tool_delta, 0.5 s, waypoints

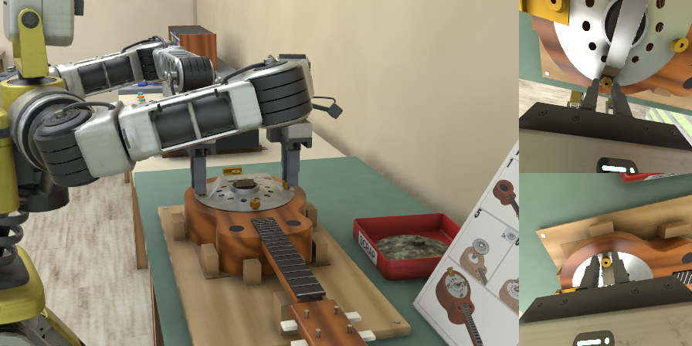R 60 387 1153, 0 100 0, 27 0 -96, 23. L -115 388 1111, 0 100 0, 28 0 -96, 23. Base. Camera 485, 0 31 95, 100 0 0

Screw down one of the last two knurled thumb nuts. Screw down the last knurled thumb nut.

R498495500500500414500 L501505500500500414500 B500500500
